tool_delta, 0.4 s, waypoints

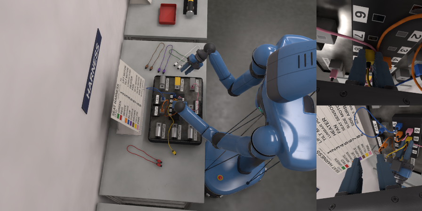R 99 1635 960, -67 68 -28, 74 65 -18, 28. L 68 1848 826, 3 87 50, -100 -2 9, 17. Base. Camera 1986, -4 91 40, 100 4 0

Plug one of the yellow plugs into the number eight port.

R500500500 L506500510499501500483 B500500500
